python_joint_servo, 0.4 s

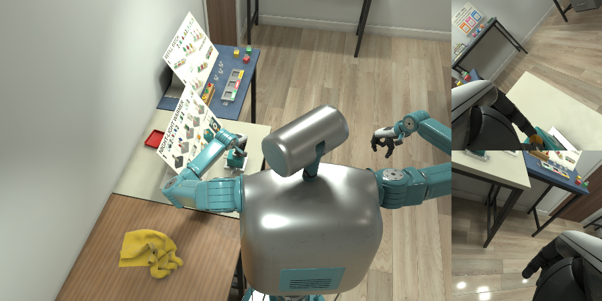R joints 76 84 -83 111 92 -56 -8, 390 -376 191, -21 -6 -98, 81 56 -21, 25, tips 15 19 124, 15 75 126, 6 43 74. L joints 36 38 -45 101 38 -62 17, 501 180 91, 1 0 -100, -89 46 -1, 4, tips 15 -32 124, 16 -57 126, 7 -45 62. Torso joints 416. Base. Camera -577 187 1419, 64 3 -77, -1 -100 -6
right.servo_j([1.319, 1.464, -1.454, 1.939, 1.601, -0.978, -0.141])
right.gripper.move(0.025)
right.move_thumb(0.015, 0.019, 0.124)
right.move_index(0.015, 0.075, 0.126)
right.move_middle(0.006, 0.043, 0.074)
left.servo_j([0.622, 0.666, -0.785, 1.761, 0.669, -1.074, 0.293])
left.gripper.move(0.004)
left.move_thumb(0.015, -0.032, 0.124)
left.move_index(0.016, -0.057, 0.126)
left.move_middle(0.007, -0.045, 0.062)
torso.move(0.416)
base.move(0.000, 0.000, 0.000)

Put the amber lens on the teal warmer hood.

right.gripper.move(0.024)
right.move_index(0.015, 0.074, 0.125)
left.servo_j([0.611, 0.665, -0.787, 1.752, 0.663, -1.055, 0.288])
left.gripper.move(0.000)
left.move_thumb(0.016, -0.041, 0.122)
left.move_index(0.017, -0.047, 0.123)
